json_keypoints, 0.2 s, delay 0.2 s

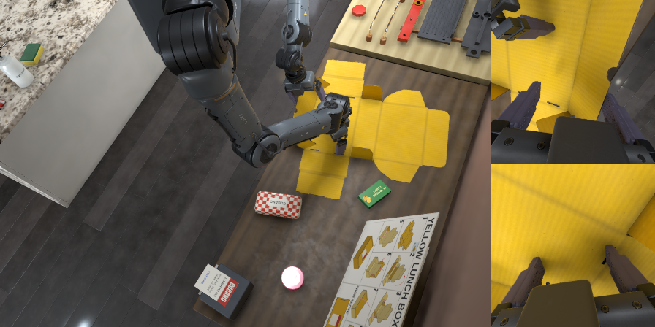R 316 -46 815, 0 0 -100, 36 -93 0, 94. L 237 98 870, 27 -6 -96, -93 23 -28, 94. Base. Camera 230 -734 2015, -17 45 -88, 98 3 -17
{"right": {"points": [316.8, -46.0, 934.9, 295.9, 6.8, 814.8, 337.0, -99.4, 815.0]}, "left": {"points": [204.6, 106.0, 985.6, 184.1, 111.5, 854.4, 290.4, 85.1, 886.2]}, "base": [0.0, 0.0, 0.000]}

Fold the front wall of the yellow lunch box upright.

{"right": {"points": [315.9, -46.6, 924.9, 294.7, 6.4, 805.0, 336.5, -99.7, 804.9]}, "left": {"points": [271.6, 88.7, 1004.3, 242.0, 96.5, 879.3, 331.6, 74.5, 891.3]}, "base": [0.1, 0.0, 0.000]}
